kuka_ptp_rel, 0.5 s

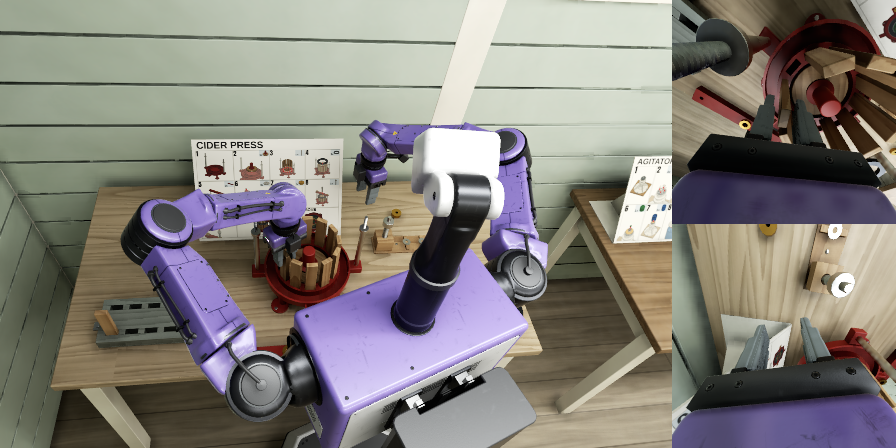R joints 107 37 50 80 89 76 102, 580 -259 163, 0 0 -100, -100 0 0, 45. L joints 111 19 56 102 -54 -71 -77, 456 43 174, 0 0 -100, 19 -98 0, 28. Torso joints 802. Base. Camera -198 320 1198, 53 -34 -78, -43 -90 9

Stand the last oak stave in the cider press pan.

R: PTP_REL {A1 3.19, A2 4.70, A3 -1.57, A4 5.16, A5 -1.39, A6 0.29, A7 -1.02}
R: GRIP(55.5)
L: PTP_REL {A1 2.55, A2 1.65, A3 1.88, A4 1.28, A5 3.14, A6 -3.41, A7 0.42}
L: GRIP(33.8)
